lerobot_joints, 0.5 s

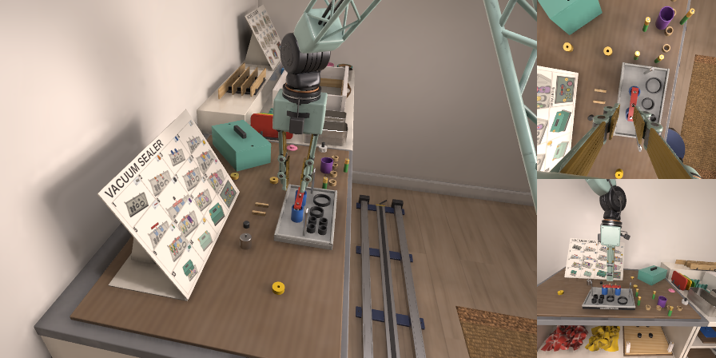R joints 52 31 103 0 46 37, 488 -586 137, 0 0 -100, -100 -2 0, 34. Torso joints 69. Base. Camera 387 225 674, 17 -82 -55, -97 -22 2
{"j1.pos": 52.0, "j2.pos": 31.0, "j3.pos": 103.1, "j4.pos": 0.2, "j5.pos": 45.6, "j6.pos": 36.7, "grip.pos": 19, "t1.pos": 69.0, "forward.pos": 0.0, "left.pos": 0.0, "turn_left.pos": 0.0}

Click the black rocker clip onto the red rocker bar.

{"j1.pos": 43.2, "j2.pos": 33.0, "j3.pos": 100.3, "j4.pos": 0.1, "j5.pos": 46.6, "j6.pos": 45.4, "grip.pos": 19, "t1.pos": 68.8, "forward.pos": -0.1, "left.pos": 0.0, "turn_left.pos": 0.0}
